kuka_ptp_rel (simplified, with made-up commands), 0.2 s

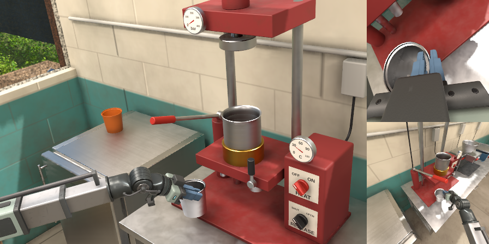R joints -11 95 111 111 14 -41 -5, 924 198 89, 77 30 -57, 25 -95 -17, 11. Camera 939 -976 929, -2 90 -43, 99 -2 -11

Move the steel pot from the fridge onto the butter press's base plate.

PTP_REL {A1 0.03, A2 -0.30, A3 11.7, A4 11.7, A5 1.02, A6 -0.52, A7 0.34}
GRIP(0.1)
